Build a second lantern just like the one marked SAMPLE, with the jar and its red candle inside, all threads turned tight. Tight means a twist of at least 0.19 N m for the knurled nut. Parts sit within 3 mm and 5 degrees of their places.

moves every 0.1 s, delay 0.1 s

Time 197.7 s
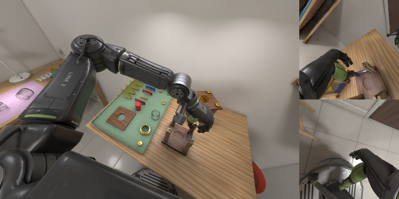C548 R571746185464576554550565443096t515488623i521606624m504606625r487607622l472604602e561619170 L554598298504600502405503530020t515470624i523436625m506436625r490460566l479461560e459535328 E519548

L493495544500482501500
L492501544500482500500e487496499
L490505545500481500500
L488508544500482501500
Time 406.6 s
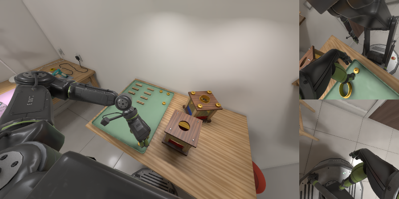C548 R571746184464576554550565443096t515488623i521606624m504606625r487607622l472604602e562619170 L492629293500600500436500577036t515478624i523428626m507427625r490459566l479461560e408558315 E519548

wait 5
L501499501
hold
L501500500
L501500500
hold
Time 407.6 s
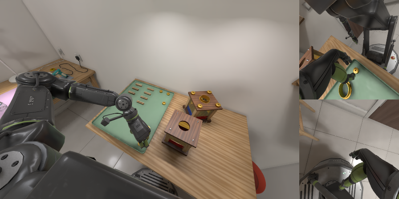C548 R571746184464576554550565443096t515488623i521606624m504606625r487607622l472604602e562619170 L492629293500600500436500577036t515478624i523428626m507427625r490459566l479461560e409558315 E519548

Lt500499500i500501500m500501500
L500504501t501495499i500504499m500503499r500500499l500500499
L500508501t500499500i500501500m500501500r499500500l501500500
L500512500m500501500
L500515500l500500501e503504502
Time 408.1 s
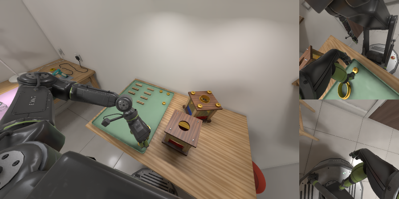C548 R571746184464576554550565443096t515488623i521606624m504606625r487607622l472604602e562619170 L492631293500600500436500577031t515476624i523430625m507429625r490460566l479461559e409559315 E519548

L500515501e504505502
L500514501e503505502
L500510500r501500500
L501506501
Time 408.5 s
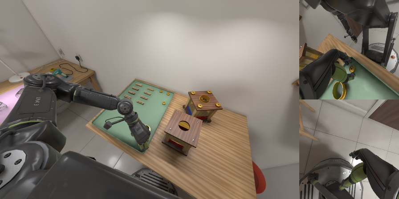C548 R571745184464576554550565443096t515488623i521606624m504606625r487607622l472604602e562619169 L492637293500600500436500577033t515477624i523429626m507429625r489460566l478461560e410561316 E519548

L501504501
L500503501
hold
Lm499499501
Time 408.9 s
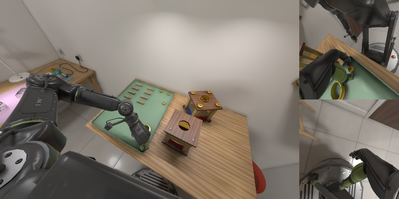C548 R571745184464576554551565443096t515488623i521606624m504606625r487607622l472604602e562619169 L492639293501600500437501577033t515477624i523429626m507430625r490459566l478461560e411562316 E519548

hold
hold
L500500501m499499501
L500498501t500495500i500506500m500504501
L501498501m500505500
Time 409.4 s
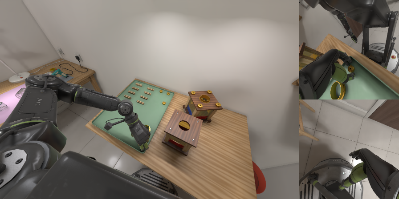C548 R571745184464576554550565443096t515488623i521606624m504606625r487607622l472604602e562619169 L492639293501600499436501577033t515477624i523429626m506429625r490459566l478461560e411562316 E519548

Lt500495500i500506499m500506499
Lt500496500i500506499m500507499
Lt500496500i500505500
Lt500501500m500502500
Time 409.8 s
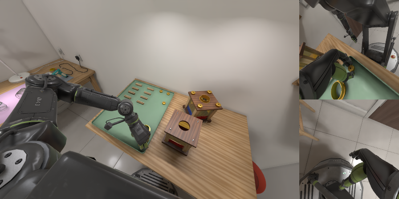C548 R571745184464576554550565443096t515488623i521606624m504606625r487607622l472604602e562619169 L492638293500600500436500577021t515472624i523436625m506436625r490459566l478461560e411562316 E519548

Lt500495499i500500499m500501499l500500499
Lt501487496i499503498m500505497r500500497l501500498
Lt502478493i499507497m500509496l501500497
Lt502479493i499509497
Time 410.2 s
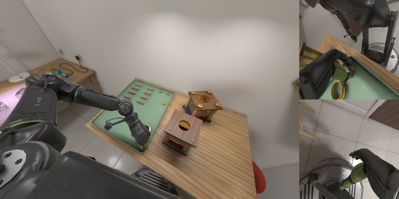C548 R571745184464576554550565443096t515488623i521606624m504606625r487607622l472604602e562619169 L492638293500600500436500577019t515471624i523437625m506437625r490460566l479461559e411562316 E519548

Li499510497m499510496r499500497l501500497
L500499500
Lr500500497l500500498
Lm500510496r500500497l500500498
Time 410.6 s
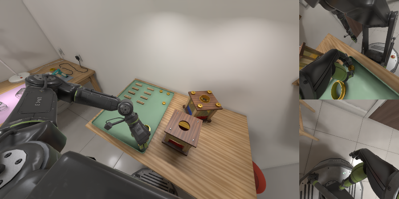C548 R571745184464576554550565443096t515488623i521606624m504606625r487607622l472604602e562619169 L492638293500600500436500577016t515469624i524438625m506438625r490460562l479461556e411561316 E519548

hold
L500499501r500499497l500499498
L500493501
L501486501500499500500
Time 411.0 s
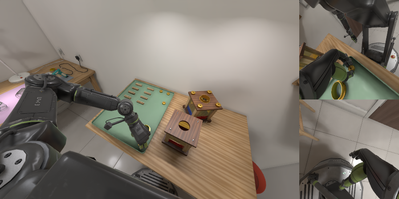C548 R571745184464576554550565443096t515488623i521606624m504606625r487607622l472604602e562619169 L492637293500600500436500577011t515465623i524440624m506439624r490460559l479460553e410561316 E519548

L506477504500493500500t502484495r500499498l500499498
L511471508500486500500
L513473510500482500500
L514476510500481500500t502484494r499499499e498486499
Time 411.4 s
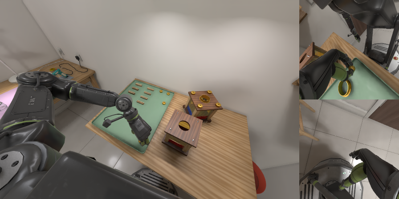C548 R571745184464576554550565443096t515488623i521606624m504606625r487607622l472604602e562619169 L494629295500600500428500570010t515465623i524441624m506439624r490458556l478459551e408558315 E519548

L515478511500481500500
L515479511500481500500
L515479510500481500500
L514480510500481500500
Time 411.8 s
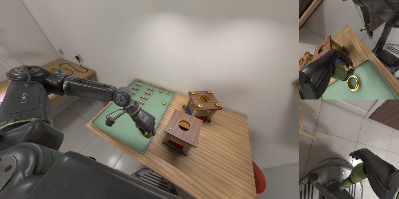C548 R571745184464576554550565443096t515488623i521606624m504606625r487607622l472604602e562619169 L500619300500600500411500546010t515465623i524441624m506439624r490458556l478459551e408552315 E519548

L515481510500481500500
L515481509500481500500
L516482509500480500500
L515482510500480500500e511487506
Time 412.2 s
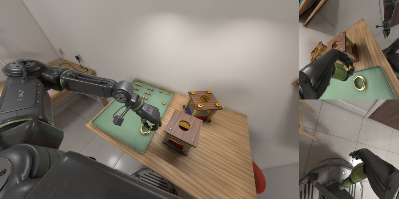C548 R571745184464576554550565443096t515488623i521606624m504606625r487607622l472604602e562619169 L507610303500600500402500520010t515465623i524441624m506439624r490458556l478459551e410548316 E519548

L515483509500481500500e513487506
L516484509500481500500
L516486508500481500500
L516486509500480500500
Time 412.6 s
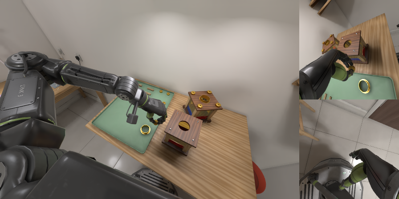C548 R571745184464576554550565443096t515488623i521606624m504606625r487607622l472604602e562619170 L513603307500600500400500490010t515465623i524441624m506439624r490458556l478459551e416543319 E519548

L515488508500481500500
L516489508500481500500
L516490508500481500500
L516491508500481500500e526490508
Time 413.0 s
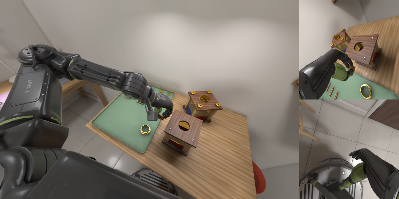C548 R571745184464576554550565443096t515488623i521606624m504606625r487607622l472604602e562619169 L520598311500600500408500462010t515465623i524441624m506439624r490458556l478459551e424540323 E519548

L516493508500481500500e529489507
L516495507500481500500e531491506
L517497507500480500500
L517498507500481500500
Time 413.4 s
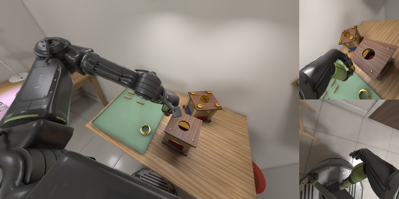C548 R571746184464576554550565443096t515488623i521606624m504606625r487607622l472604602e561619170 L527595314500600500422500437010t515465623i524441624m506439624r490458556l478459551e436536326 E519548

L516499507500481500500
L516501507500481500500
L516503507501481500500
L516504506501482500500
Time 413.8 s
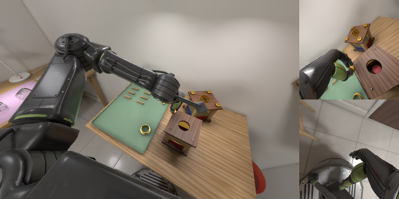C548 R571746184464576554550565443096t515488623i521606624m504606625r487607622l472604602e561619170 L535595317500600499444500417010t515465623i524441624m506439624r490458556l478459551e451535327 E519548

L512505504500485500500e528498498
L508506503500490500500
L504503502500495500500
L500501501500498500500
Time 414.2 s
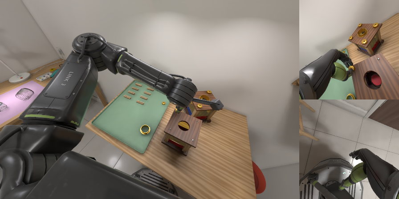C548 R571746184464576554550565443096t515488623i521606624m504606625r487607622l472604602e561619170 L540597319500600500464500407010t515465623i524441624m506439624r490458556l478459551e462534327 E519548

hold
hold
hold
hold
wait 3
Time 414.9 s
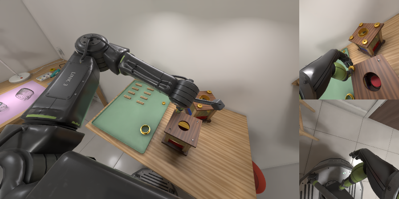C548 R571746184464576554550565443096t515488623i521606624m504606625r487607622l472604602e561619170 L541598319500600500465500406010t515465623i524441624m506439624r490458556l478459551e463535327 E519548

hold
hold
L498499500
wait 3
L499501501
L499503501
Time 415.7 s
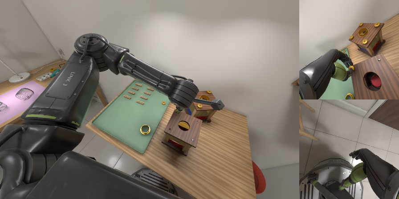C548 R571746184464576554550565443096t515488623i521606624m504606625r487607622l472604602e561619170 L540598319500600500465500406010t515465623i524441624m506439624r490458556l478459551e463535327 E519548

L499504501
L499503501
L499502501
L500502501
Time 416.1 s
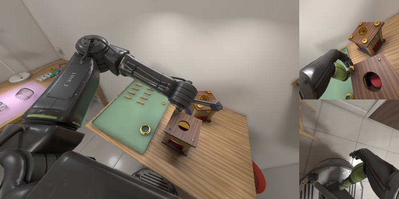C548 R571746184464576554550565443096t515488623i521606624m504606625r487607622l472604602e561619170 L540599319500600500465500406010t515465623i524441624m506439624r490458556l478459551e463536327 E519548

L499502501
L498502501
L498502500
hold
